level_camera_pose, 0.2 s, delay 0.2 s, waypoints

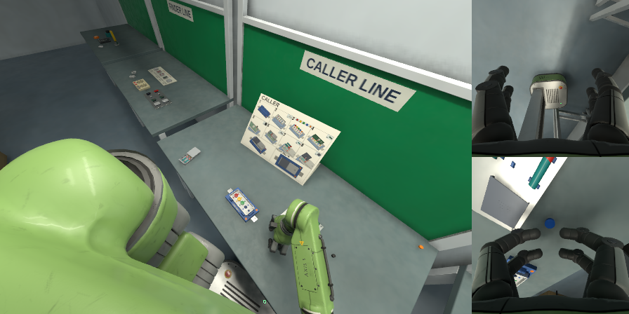R 153 715 169, -12 99 3, -19 0 -98, 26, tips 18 -21 131, 18 21 130, -18 21 130, -18 -21 131. L -492 650 261, 0 100 0, 61 0 79, 126, tips 18 74 147, 18 -74 147, -18 -74 147, -18 74 147. Base. Camera 746, 0 78 62, 100 0 0
R538679292488599503481500402026t500500500i500500500m500500500r500500500 L377663315500600500561500579126t500500500i500500500m500500500r500500500 B500500500

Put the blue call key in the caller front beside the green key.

R538684292488599503481501402026
